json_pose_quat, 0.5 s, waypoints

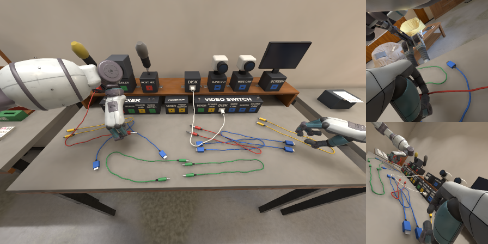R 566 -503 65, 30 40 -86, 52 69 50, 9, tips 24 37 133, 26 80 136, 9 54 93. L 593 265 56, 1 -2 -100, 96 27 1, 0, tips 24 -48 132, 28 -68 134, 9 -55 79. Base. Head 0 45. Camera 247 0 480, 71 0 -71, 0 -100 0
{"right": {"position": [0.566, -0.503, 0.065], "rotation": [0.081, 0.307, 0.915, 0.247], "gripper": 0.009, "thumb": [0.024, 0.037, 0.133], "index": [0.026, 0.080, 0.136], "middle": [0.009, 0.054, 0.093]}, "left": {"position": [0.593, 0.265, 0.056], "rotation": [0.012, 0.603, 0.797, -0.005], "gripper": 0.000, "thumb": [0.024, -0.048, 0.132], "index": [0.028, -0.068, 0.134], "middle": [0.009, -0.055, 0.079]}, "base": [0.000, 0.000, 0.000], "head": [0.000, 0.785]}

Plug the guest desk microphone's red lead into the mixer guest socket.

{"right": {"rotation": [0.079, 0.308, 0.916, 0.246], "index": [0.026, 0.080, 0.135]}, "left": {"position": [0.630, 0.305, 0.061], "rotation": [0.035, 0.316, 0.948, -0.008], "thumb": [0.025, -0.054, 0.129], "index": [0.028, -0.063, 0.132]}}
